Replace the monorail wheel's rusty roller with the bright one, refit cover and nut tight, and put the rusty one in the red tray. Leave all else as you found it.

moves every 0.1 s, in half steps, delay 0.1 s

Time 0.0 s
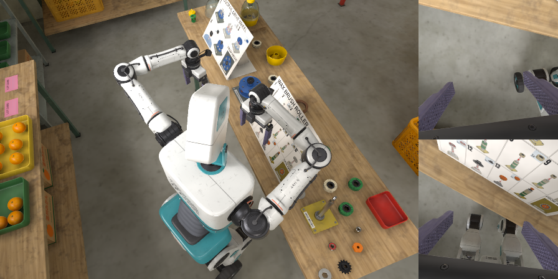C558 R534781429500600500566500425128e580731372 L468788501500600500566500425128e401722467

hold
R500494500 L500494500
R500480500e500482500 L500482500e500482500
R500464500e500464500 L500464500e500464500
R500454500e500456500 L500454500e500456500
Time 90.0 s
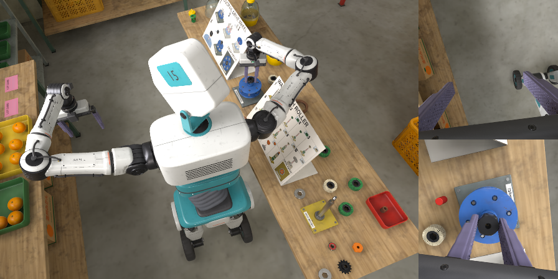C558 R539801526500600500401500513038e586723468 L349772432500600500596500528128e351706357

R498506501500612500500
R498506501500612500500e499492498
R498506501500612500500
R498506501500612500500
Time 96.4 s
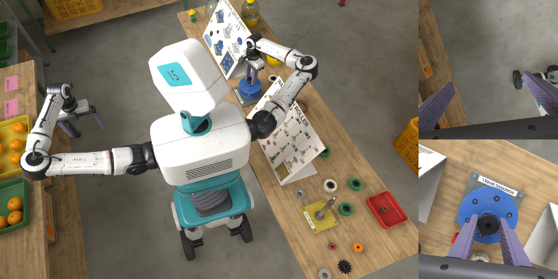C558 R539801526500600500453500588038e586722468 L349772433500600500596500528128e351706357

R498500501501612502500e498492501
R498500501500614500500
R498500501500606500510
R498500501501568502509
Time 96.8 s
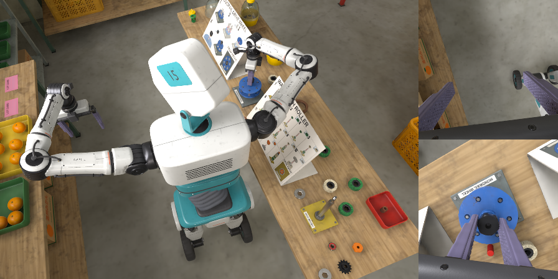C558 R539801526500600500536500593038e585721468 L349772433500600500596500528128e351706357

R498500501501528502500
R498500501500508500500
hold
hold
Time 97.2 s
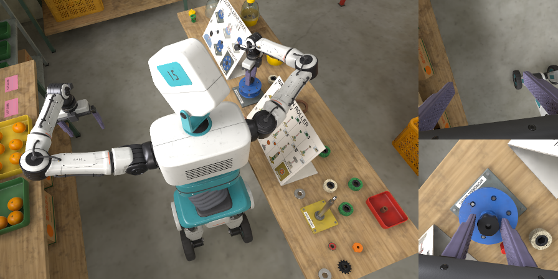C558 R538801526500600500556500583047e585721468 L349772433500600500596500528128e351706357

hold
hold
hold
R500500500500452500500
R500500500500404500500
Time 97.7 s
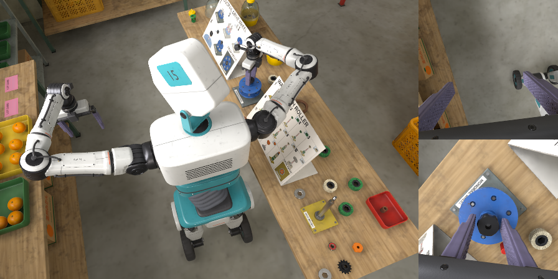C558 R538801526500600500552500586047e585721468 L349772433500600500596500528128e351706357

R500500500500388500500e500500500
R500500500500386500500
R500500500500386500500
R502502499500386500500
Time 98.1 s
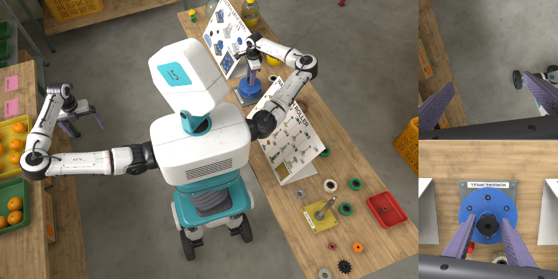C558 R538801526500600500469500595047e585722468 L349772433500600500596500528128e351706357

R500500500500386500500
R500500500500386500500e501498497
R500500500500386500500
R500500500501386502500
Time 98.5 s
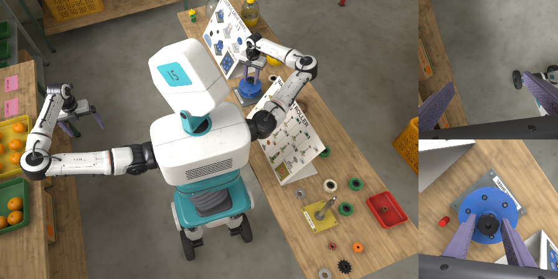C558 R539802526500600500407500537047e585723468 L349772433500600500596500528128e351706357

R500500500501386502500
R500500500500386500500
R500500500500386500500e500500500
R500500500500386500500
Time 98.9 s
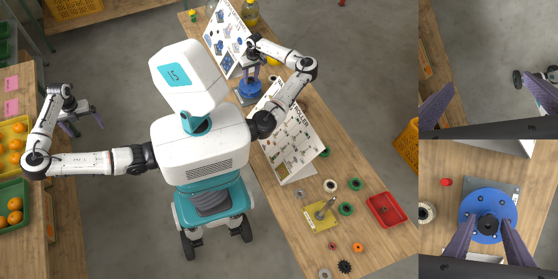C558 R539802526500600500407500462047e586724468 L349772433500600500596500528128e351706357

R500500500502388499500
R500500500500388500500
R500500500500386500500e500498500
R500500500500386500500
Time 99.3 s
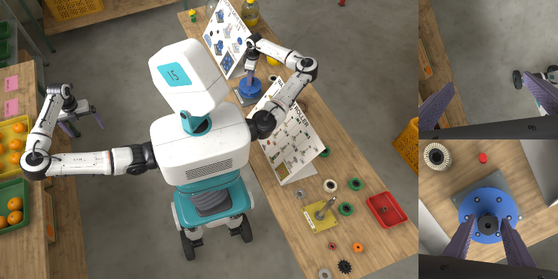C558 R539801526500600500479500402047e586725468 L349772433500600500596500528128e351706357

R500500500500386500500
R500500500500386500500
R500500500500386500500
R500500500500386500500e500500500
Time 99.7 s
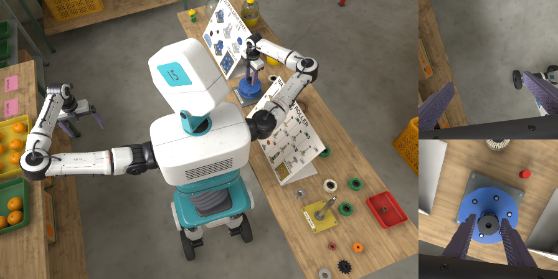C558 R538801526500600501562501422047e586725468 L349772433500600500596500528128e351706357

R500500500500386500500
R500500500500394500480
R502500499499436498500
R500500500499478498500
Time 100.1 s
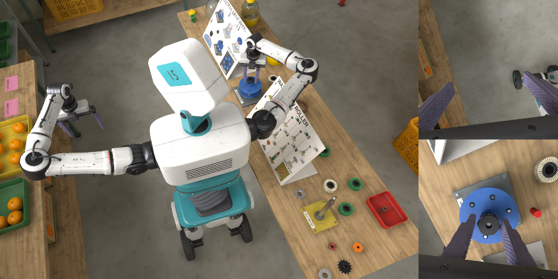C558 R539801525499600500600501490047e587726468 L349772433500600500596500528128e351706357

hold
hold
hold
R498500501500508500500
R498500501501548502500
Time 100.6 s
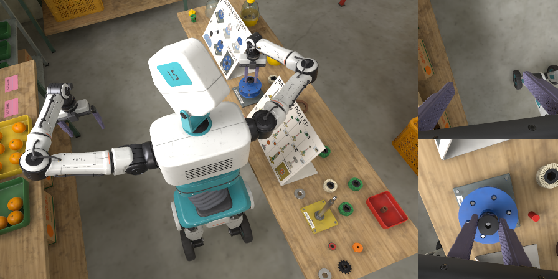C558 R539801525500600500600500494038e586726468 L349772433500600500596500528128e351706357

R498500501501592502500e498490501
R498500501500610500500
R498500501500612500500
R500500500500614500500
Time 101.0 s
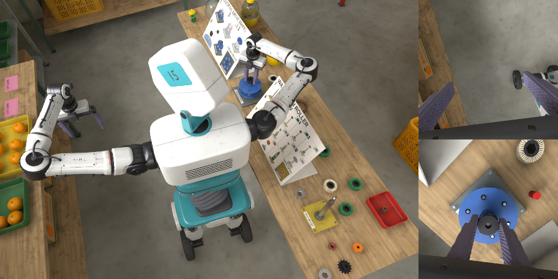C558 R539801526500600500580500441038e586725468 L349772433500600500596500528128e351706357

R500500500500614500500
R500500500500614500500
R500500500500614500500e498492501
R500500500500612500500
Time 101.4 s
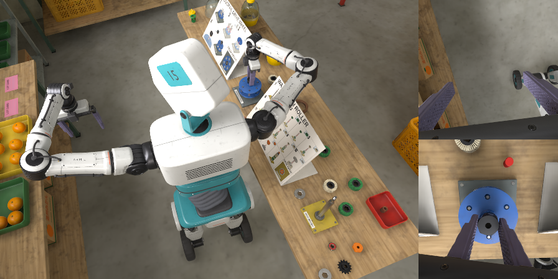C558 R539802526500600500506500400038e586725468 L349772433500600500596500528128e351706357

R500500500500612500500
R500500500500614500500
R500500500500614500500
R499500498500612500500e498492501
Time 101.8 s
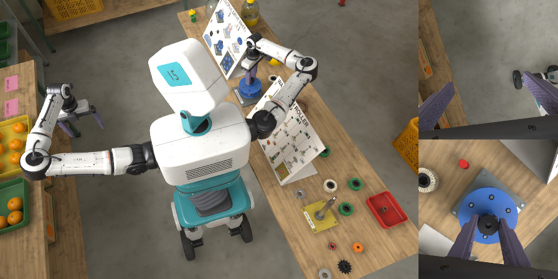C558 R539802526500600500428500431038e586724468 L349772433500600500596500528128e351706357

R499500498500612500500
R499500498500614500500
R499500498500614500500
R497500499500612500500e498494501
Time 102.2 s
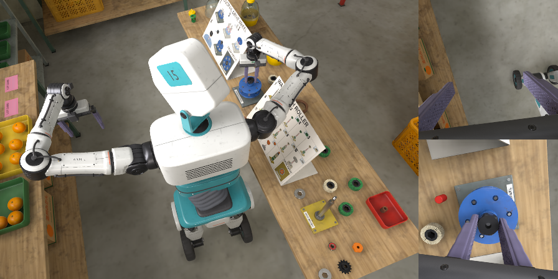C558 R539802526500600500401500510038e586723468 L349772433500600500596500528128e351706357

R497500499500612500500
R497500499500614500500
R497500499500614500500
R497500499500612500500e496492501
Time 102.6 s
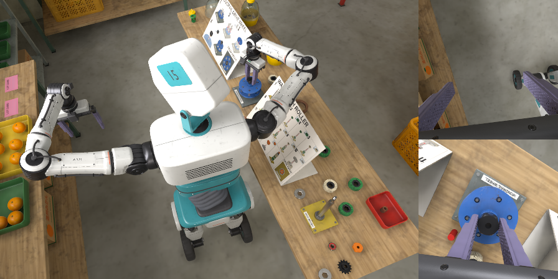C558 R539802526500600500444500583038e586723468 L349772433500600500596500528128e351706357

R497500499500612500500
R497500499500614500500
R497500499500606500510
R498500501500568500509
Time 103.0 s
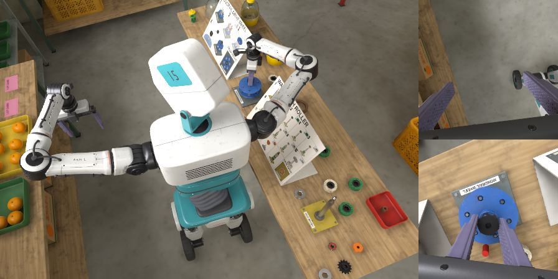C558 R539802526500600500527500596038e586722468 L349772433500600500596500528128e351706357

R498500501500528500500
R498500501500508500500
hold
R500500500
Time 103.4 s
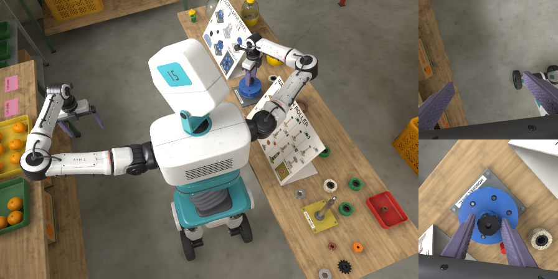C558 R539802526500600500556500583047e585722468 L349772433500600500596500528128e351706357

hold
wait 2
R500500500500452500500e498494501
R500500500500402500500
R500500500500388500500
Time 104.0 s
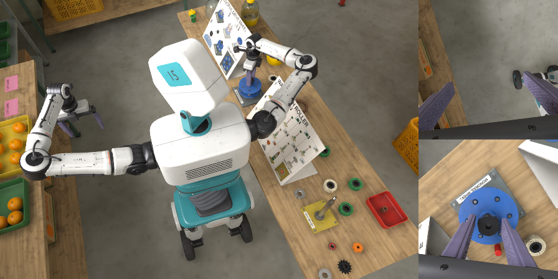C558 R538802526500600500533500594047e585721468 L349772433500600500596500528128e351706357

R502502499500388500500
R500500500500386500500
R500500500500386500500e500500500
R500500500500386500500
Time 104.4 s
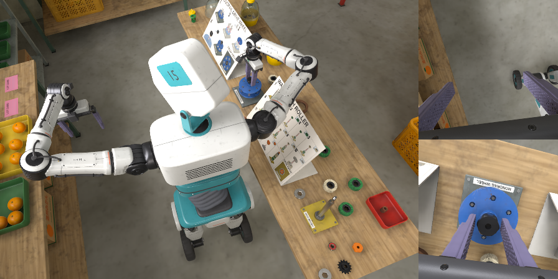C558 R539802526500600500449500586047e586723468 L349772433500600500596500528128e351706357

R500500500500386500500
R500500500500386500500
R500500500500386500500
R500500500500386500500e500500500
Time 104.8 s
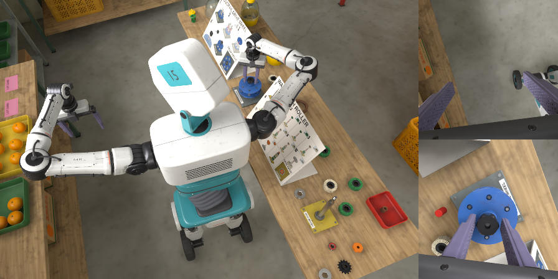C558 R538802526500600500401500516047e586723468 L349772433500600500596500528128e351706357

R500500500500386500500
R500498500500386500500
R502500499500386500500
R501500502500386500500e500502500
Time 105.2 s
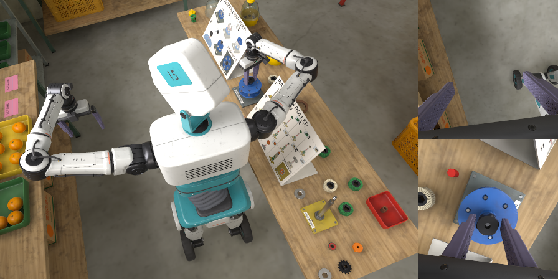C558 R539802526500600500425500434047e586724468 L349772433500600500596500528128e351706357

R500502500500386500500
R498500501500386500500
R500500500500388500500e500498500
R500500500500388500500
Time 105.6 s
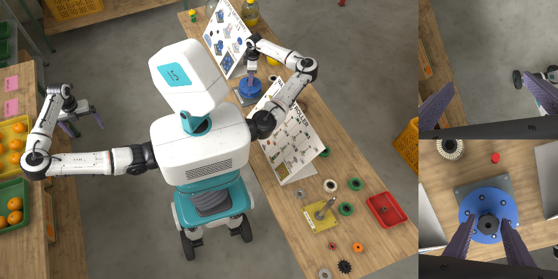C558 R538802526500600501502501400047e586725468 L349772433500600500596500528128e351706357

R500500500500386500500
R500500500500386500500
R500500500500386500500
R500500500499386498500e498498501
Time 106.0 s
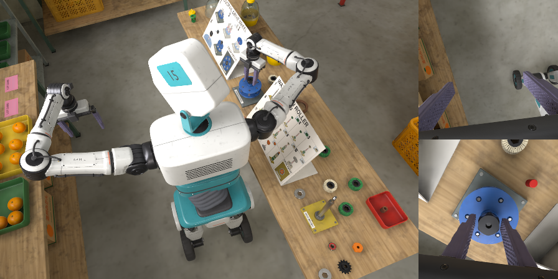C558 R538802526499600501578501437047e587726468 L349772433500600500596500528128e351706357

R500500500499394498480
R500500500500434500500
hold
hold
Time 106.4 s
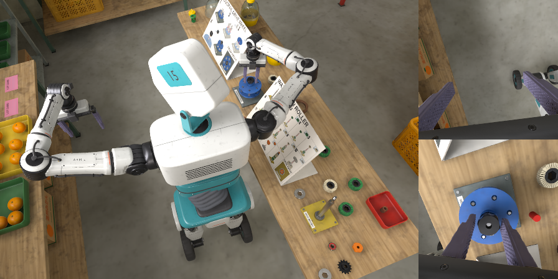C558 R539802526500600500600500494039e586726468 L349772433500600500596500528128e351706357

R498500501500500500500
hold
R498500501500508500500
R498500501500548500500
R498500501500592500500
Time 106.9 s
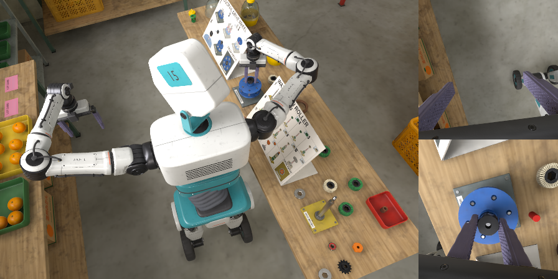C558 R539802526500600500600500494038e586726468 L349772433500600500596500528128e351706357

R498500501500610500500e498492501
R500500500500612500500
R500500500500612500500
R500500500500614500500
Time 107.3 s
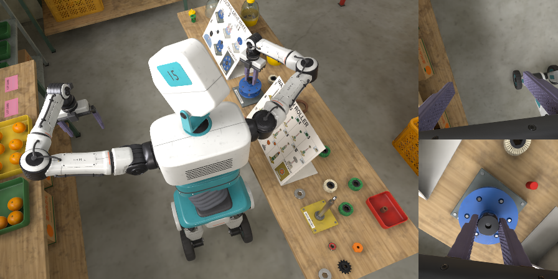C558 R539802526500600500566500425038e586725468 L349772433500600500596500528128e351706357

R500500500500614500500
R500500500500612500500e498494501
R500500500500612500500
R500500500500614500500
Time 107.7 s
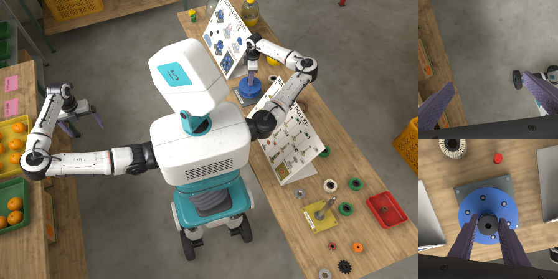C558 R539802526500600500496500400038e586725468 L349772433500600500596500528128e351706357

R500500500500614500500e498494501
R500500500500614500500
R499500498500614500500
R499500498500612500500
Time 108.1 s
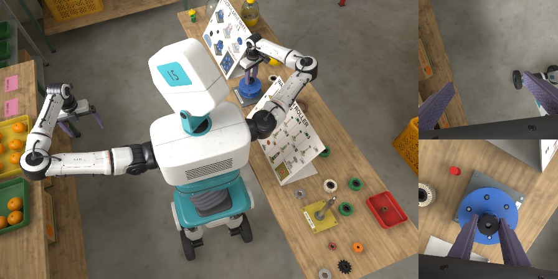C558 R539802526500600500415500448038e586724468 L349772433500600500596500528128e351706357

R499500498500612500500e498494501
R497500499500614500500
R497500499500614500500
R497500499500612500500
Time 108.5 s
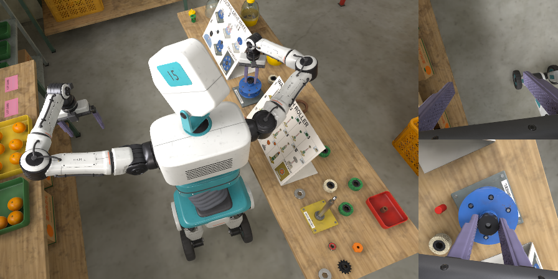C558 R539802526500600500405500531038e586723468 L349772433500600500596500528128e351706357

R497500499500612500500e498494501
R497500499500612500500
R497500499500614500500
R497500499500614500500e498494501
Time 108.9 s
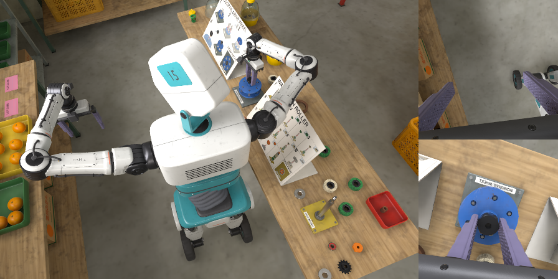C558 R539802526500600500462500592038e586722468 L349772433500600500596500528128e351706357

R497500499500612500500
R498500501500604500510
R498500501500568500509
R498500501500530500500
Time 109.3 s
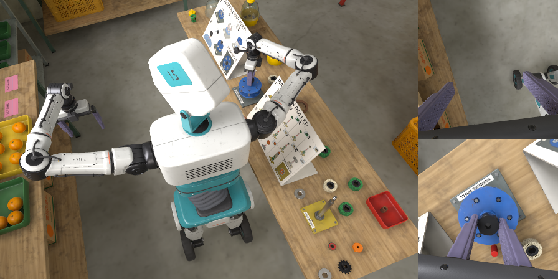C558 R539802526500600500544500590038e585722468 L349772433500600500596500528128e351706357

hold
R500500500
hold
R500500500500500500500
hold
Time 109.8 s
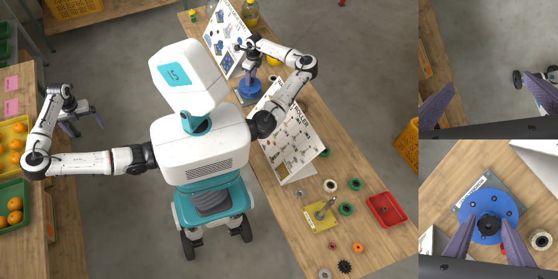C558 R538802526500600500556500583047e585722468 L349772433500600500596500528128e351706357

hold
R500500500500452500500e498496501
R500500500500402500500
R500498500500388500500
R502500499500388500500
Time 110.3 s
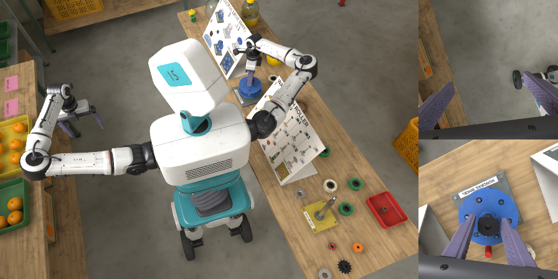C558 R538802526500600500511500599047e585722468 L349772433500600500596500528128e351706357

R502500499500386500500
R500500500500386500500e500500500
R500500500500386500500
R498500501501386502500
